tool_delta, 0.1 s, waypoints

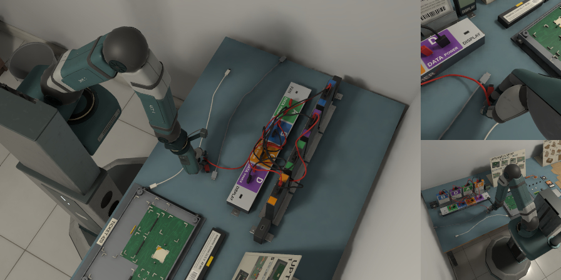R -120 1406 637, 41 76 50, -9 58 -81, 0, tips 15 37 124, 16 53 126, 6 44 68. Base. Camera 1431, -7 89 45, 100 7 0

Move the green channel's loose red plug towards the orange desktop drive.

R500500499500500500510t500493500i498512500m500499506 B500500500
